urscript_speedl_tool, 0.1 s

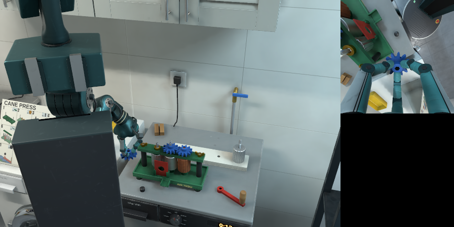R -185 900 1132, 1 100 0, -97 1 -23, 20, tips 0 -18 152, 15 9 152, -17 10 152. Base. Camera 1929, -1 54 84, 100 2 0

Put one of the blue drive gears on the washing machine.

speedl(in_tool([0.022, 0.091, 0.202, 0.00, 0.00, 0.00]), a=5)
rq_move(247)
set_thumb([0.000, 0.000, 0.000])
set_index([0.000, 0.000, 0.000])
set_middle([0.000, 0.000, 0.000])
set_base([0.000, 0.000, 0.00])
